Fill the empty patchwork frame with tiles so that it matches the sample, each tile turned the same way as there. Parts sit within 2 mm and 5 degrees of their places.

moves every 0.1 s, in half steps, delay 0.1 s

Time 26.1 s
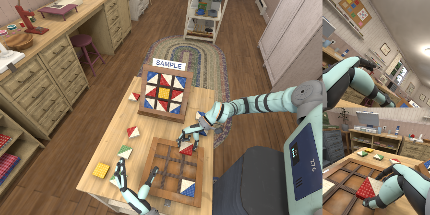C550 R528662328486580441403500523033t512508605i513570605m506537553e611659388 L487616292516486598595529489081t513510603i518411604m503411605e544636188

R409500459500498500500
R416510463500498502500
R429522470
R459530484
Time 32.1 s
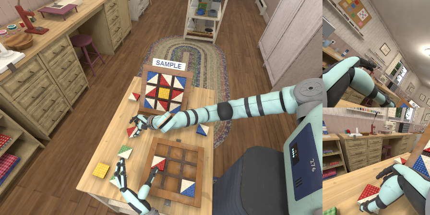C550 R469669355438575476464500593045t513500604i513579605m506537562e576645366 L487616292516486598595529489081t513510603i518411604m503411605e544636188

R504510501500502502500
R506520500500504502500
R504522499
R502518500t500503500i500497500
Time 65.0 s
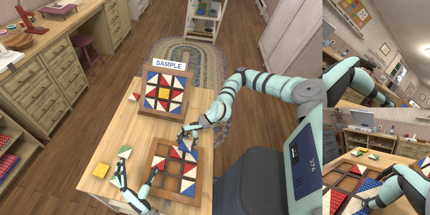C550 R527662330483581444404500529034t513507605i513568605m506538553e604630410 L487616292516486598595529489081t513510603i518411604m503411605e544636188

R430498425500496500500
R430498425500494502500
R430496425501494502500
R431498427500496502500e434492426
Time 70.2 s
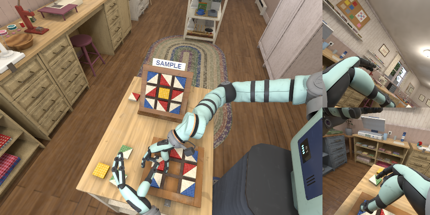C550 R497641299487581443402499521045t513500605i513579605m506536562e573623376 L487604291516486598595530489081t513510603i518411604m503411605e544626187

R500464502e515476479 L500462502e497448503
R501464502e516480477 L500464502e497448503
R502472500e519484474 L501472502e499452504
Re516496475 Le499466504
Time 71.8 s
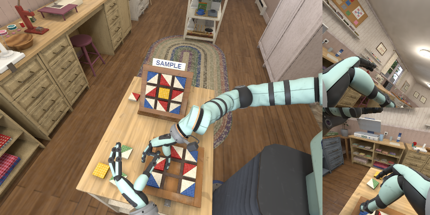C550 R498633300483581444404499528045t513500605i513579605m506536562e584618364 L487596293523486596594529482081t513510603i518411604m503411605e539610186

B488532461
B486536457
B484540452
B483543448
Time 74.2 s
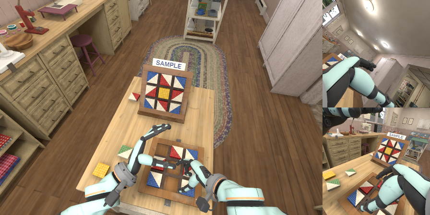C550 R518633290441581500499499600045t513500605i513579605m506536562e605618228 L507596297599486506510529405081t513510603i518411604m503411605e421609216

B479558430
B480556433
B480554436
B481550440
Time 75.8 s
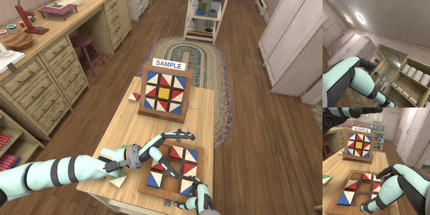C550 R520633280450581531552499586045t513500605i513579605m506536562e558618180 L515596292587486453458529414081t513510603i518411604m503411605e399610271

B498503497
B496506494
B493510489
B491514484
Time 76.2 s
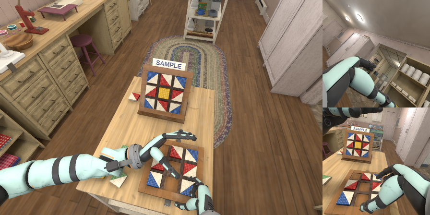C550 R520633279450581532553499585045t513500605i513579605m506536562e556618179 L516596291587486452457529414081t513510603i518411604m503411605e398610272

B488519480
B486523477
B484526473
B482529469
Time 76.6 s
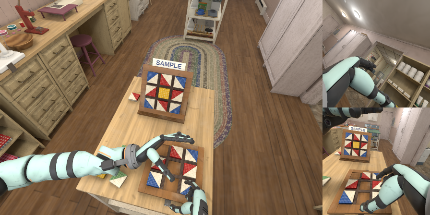C550 R517633277453581535559499581045t513500605i513579605m506536562e548618175 L513596289583486446451529417081t513510603i518411604m503411605e395609277

B480533465
B478537461
B476540458
B475543455
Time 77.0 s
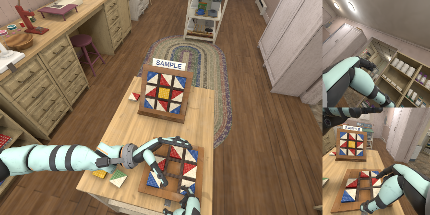C550 R512633274457581540567499574045t513500605i513579605m506536562e532618169 L510596286576486437442529424081t513510603i518411604m503411605e392609287

B473546452
B471549449
B470551447
B469554445
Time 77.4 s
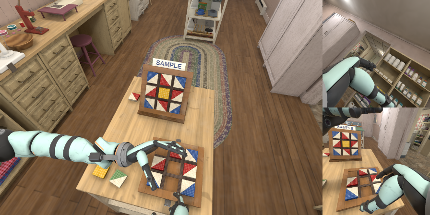C550 R505633270464581546578499563045t513500605i513579605m506536562e510618163 L505596283566486426431529433081t513510603i518411604m503411605e388609301

B468556442
B467558440
B466559438
B466560437
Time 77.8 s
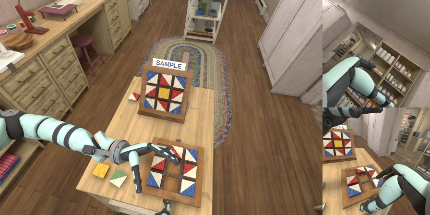C550 R496633267473581552588499547045t513500605i513579605m506536562e481618162 L498596280551486415420529447081t513510603i518411604m503411605e387609319

B465562436
B465563436
B464564435
B464563434
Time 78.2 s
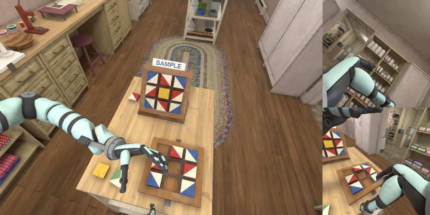C550 R486633266484581557596499529045t513500605i513579605m506536562e451618166 L491596278533486407411529464081t513510603i518411604m503411605e390609339

B464563434
B464564434
B465563435
B465562436
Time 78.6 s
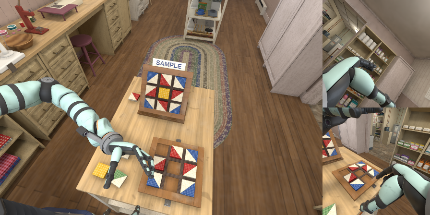C550 R475633267496581559600499509045t513500605i513579605m506536562e420618176 L482596278514486402406529483081t513510603i518411604m503411605e396609358

B465561437
B466559438
B467558440
B468557442
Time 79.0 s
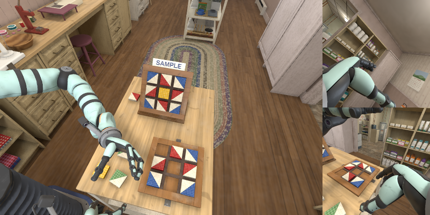C550 R466633270507581558599499489045t513500605i513579605m506536562e394618191 L475596279494486401404529502081t513510603i518411604m503411605e406609374

B469554444
B470552445
B471550448
B472547451
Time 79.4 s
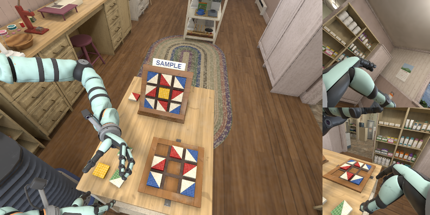C550 R458633274517581556596499472045t513500605i513579605m506536562e373618209 L469596282477486404406529518081t513510603i518411604m503411605e417610388

B474544454
B476541457
B477538460
B479535464
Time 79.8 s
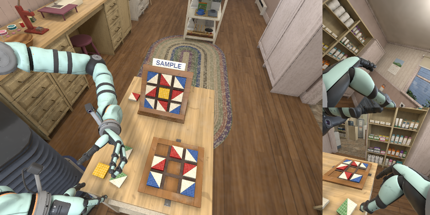C550 R452633279525581553591499459045t513500605i513579605m506536562e359618227 L464596285464486408410529531081t513510603i518411604m503411605e428610397

B481531468
B484527471
B486524475
B488520479
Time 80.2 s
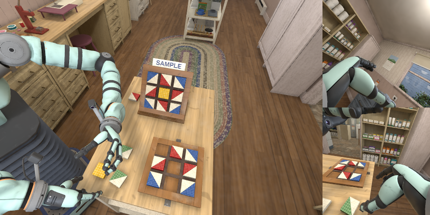C550 R449633282530581550587499450045t513500605i513579605m506536562e350618241 L461596287455486412413529540081t513510603i518411604m503411605e437610402

B490516483
B492512487
B495508491
B497504495
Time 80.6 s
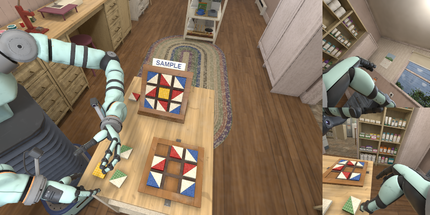C550 R447633284532581549584499446045t513500605i513579605m506536562e346618248 L459596288451486414415529544081t513510603i518411604m503411605e442610405

hold
hold
hold
hold
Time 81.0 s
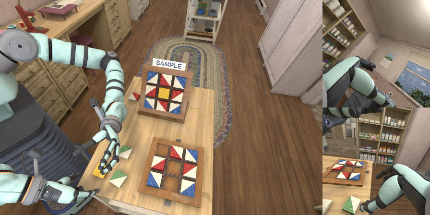C550 R447633284533581549584499445045t513500605i513579605m506536562e345618249 L459596288450486414415529545081t513510603i518411604m503411605e442610405

hold
Lm500501500
Li498500500m500513500
Li497500500m500540488
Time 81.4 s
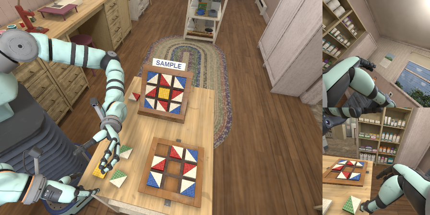C550 R447633284533581549584499445045t513500605i513579605m506536562e345618249 L459596288450486414415529545081t513510603i518411604m503411605e442609405

Li496500500m501546471
Li497500500m502535461
Lm502515469
Li499500500
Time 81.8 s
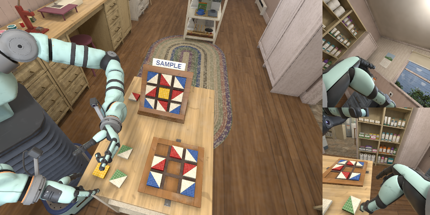C550 R447633284533581549584499445045t513500605i513579605m506536562e345618249 L459596288450486414415529545062t513510603i514411604m505461572e442610405

hold
hold
L498498501
L502504507504496501500
L514516520510488500500
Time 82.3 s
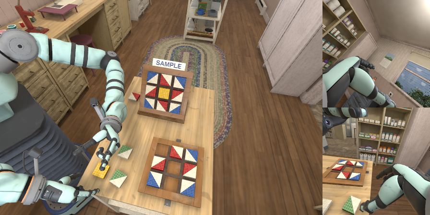C550 R447633284533581549584499445045t513500605i513579605m506536562e345618249 L459596288450486414415529545061t513510603i513411604m505463563e442609405

L526528537516482502500
L533542558522476503500
L540556578530472503500
L541564599538470503500
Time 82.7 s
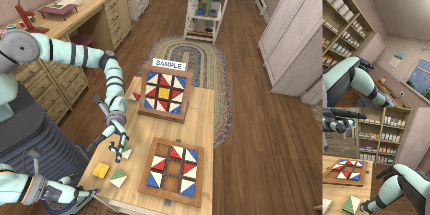C550 R447633284533581549584499445045t513500605i513579605m506536562e345618249 L466604296462496408410522536061t513510603i513411604m505463563e436614413

L538570623545470503500e427518577
L530570644549472502500e418508581
L517566657553474501500e412498579
L503558663557478502500e411486575
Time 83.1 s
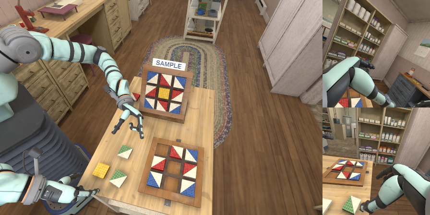C550 R447633284533581549584499445045t513500605i513579605m506536562e345618249 L475620323483527405403511521061t513510603i513411604m505463563e420618430

L490544658557484502500e418476566
L481530644553488503500e426468556
L477518624547492503500e439466545
L478508598536496503500e455470532
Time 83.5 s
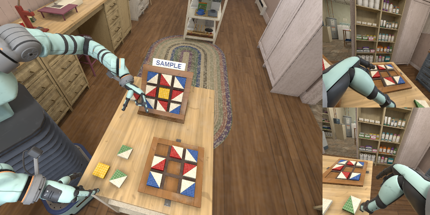C550 R447633284533581549584499445045t513500605i513579605m506536562e345618249 L475632358494564423401503510061t513511603i513411604m505463563e401613446

L482502564524498502500e470478519
L490498531514498501500e487488509
L496498509e500496502
Le502498500
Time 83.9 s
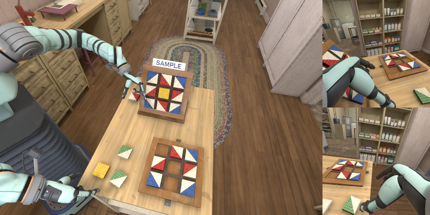C550 R447633284533581549584499445045t513500605i513579605m506536562e345618249 L472634374495577437400500508061t513511603i513411604m505463563e394608451

hold
hold
hold
hold
L494494499
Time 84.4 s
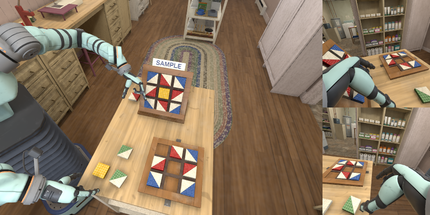C550 R447633284533581549584499445045t513500605i513579605m506536562e345618249 L472635374495578437400500508061t513511603i513411604m505463563e394608451

L494492499
hold
hold
L484500515
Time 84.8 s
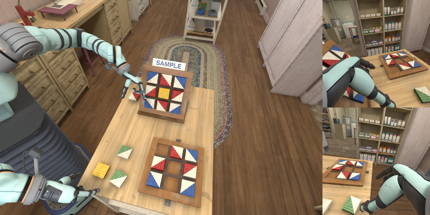C550 R447633284533581549584499445045t513500605i513579605m506536562e345618249 L471634374495578437400500508061t513511603i513411604m505463563e394607451

L468506529
L450510543t500495502i500505502m500500499
L436514558t500498501i500502501m500501500
L432518568t500493502i500506502m500500499e401492510
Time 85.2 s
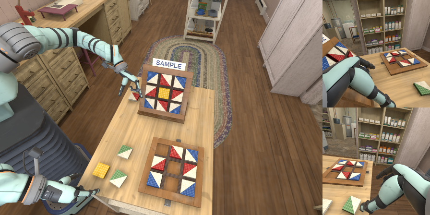C550 R447633284533581549584499445045t513500605i513579605m506536562e345618249 L465636380495578437400500508059t513510604i513412604m505463562e384607453

L432520574t499500500i500501500m499500500e403492501
L440522578t499500500e404510487
L447524582t500501500e412526474
L456528586500502500500t500495501i499502500e430536466
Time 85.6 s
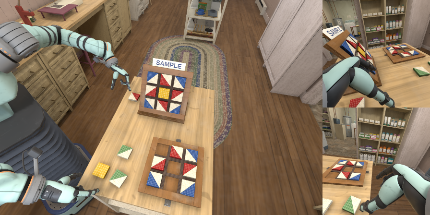C550 R447633284533581549584499445045t513500605i513579605m506536562e345618249 L451641396495578437400500508053t512506604i513418606m505463562e362607454

L469532591t500498500i499498499m501500500e459528473
L491534593t500493502i500504501e491518487
L515534590t500500499i500496499e521518497
L537534583t500495501i501500500e548516506
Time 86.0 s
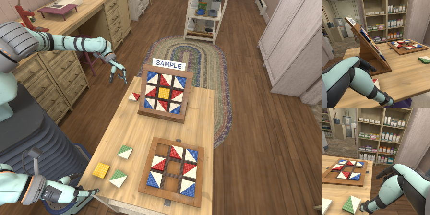C550 R447633284533581549584499445045t513500605i513579605m506536562e345618249 L445648416495578437400501508048t513503605i512421607m505463562e352613448

L555532576t501485501i501512501m500500498
L571526563t500501499i500498499m500500501
L582522551t500493500i500503500m500500499
L588520542t499508498i499486497m500500501
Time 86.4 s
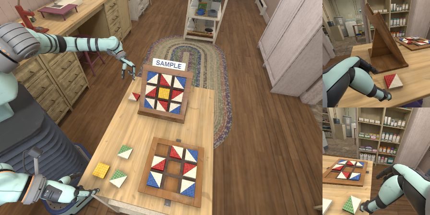C550 R447633284533581549584499445045t513500605i513579605m506536562e345618249 L457656433494577437400500509034t513494606i513430608m506463561e366616449

L588520536t500505499i500491498
L579526532i499491498
L566534527i500496498
L540536514i500496498
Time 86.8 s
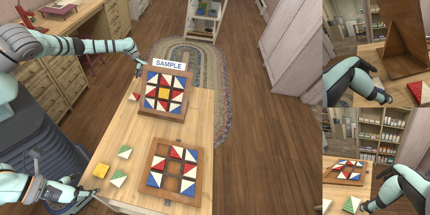C550 R447633284533581549584499445045t513500605i513579605m506536562e345618249 L476662442494577436400500509044t513500605i513423607m506463562e389618447

L516532504i500496498
L502518500t500497500
Lt500482500i500511501m500500498
Lt499500500i500497498m499500500
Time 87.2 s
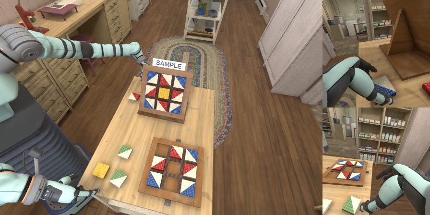C550 R447633284533581549584499445045t513500605i513579605m506536562e345618249 L482669444495577437400500509045t513500605i513423607m506463562e398620443

L498496500500500500500t500504500i500494498m500500501
Lt500509499i500489497
Li500493498
Li500495498
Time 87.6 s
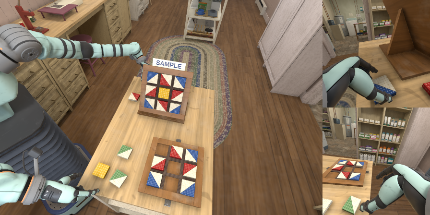C550 R447633284533581549584499445045t513500605i513579605m506536562e345618249 L482669444495578437400500509042t513499605i513424607m505463562e398620443

Li500496498
L498498500t500485501i500507501m500500499
L499508498t500500501i500493498m499500500
L499518498t500503500i500495498
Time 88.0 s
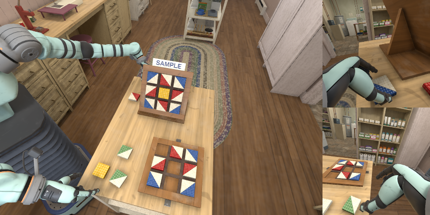C550 R447633284533581549584499445045t513500605i513579605m506536562e345618249 L482670444495578437400500509037t513494605i513427608m505463562e398620443

L499520498i500493498
L496518499t500500499i500499498
L496510499t500493499i500503498m501500500
L498504500t500489500
